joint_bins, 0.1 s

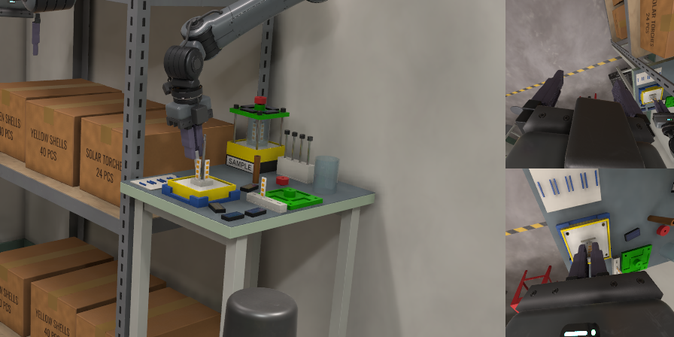R joints 26 25 -94 86 -46 -64 -78, 211 -123 882, 10 -18 -98, 50 -84 21, 11. L joints -3 -9 18 107 -34 -103 15, 392 279 1072, 0 0 -100, 0 -100 0, 94. Torso joints 736. Base. Camera -1610 219 1339, 94 -25 -25, -24 -97 8

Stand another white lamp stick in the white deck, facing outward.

129 128 127 126 130 129 127 19 128 128 128 128 128 128 128 255 128 128 128 128
